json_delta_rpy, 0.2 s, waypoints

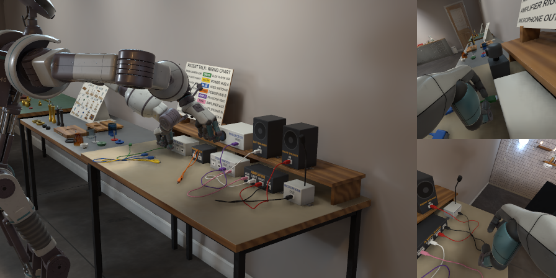R 578 -513 1037, 25 0 -97, -1 -100 0, 20, tips 24 30 133, 25 86 135, 9 54 93. L 774 148 822, 27 13 -95, 14 -99 -9, 3, tips 24 -40 133, 27 -71 137, 9 -56 79. Base. Camera -581 -2102 1571, 57 78 -26, 81 -59 0

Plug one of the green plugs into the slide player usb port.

{"right": {"position": {"x": 0.3, "y": 0.4, "z": -0.2}, "rotation": {"roll": 0.0, "pitch": -0.6, "yaw": -0.4}, "thumb": {"thumb_x": -0.1, "thumb_y": -0.1, "thumb_z": 0.0}, "index": {"index_x": 0.0, "index_y": -0.1, "index_z": 0.0}, "middle": {"middle_x": 0.0, "middle_y": -0.1, "middle_z": -0.6}}, "left": {"position": {"x": 4.4, "y": -1.0, "z": -0.3}, "rotation": {"roll": 3.4, "pitch": 0.1, "yaw": 0.0}, "grip": 0.00, "thumb": {"thumb_x": 4.3, "thumb_y": -26.5, "thumb_z": -14.7}, "index": {"index_x": 5.8, "index_y": 26.5, "index_z": -19.5}, "middle": {"middle_x": 0.0, "middle_y": -1.0, "middle_z": -0.8}}, "base": {"forward": 0.0, "left": 0.4, "turn_left": 0.0}}
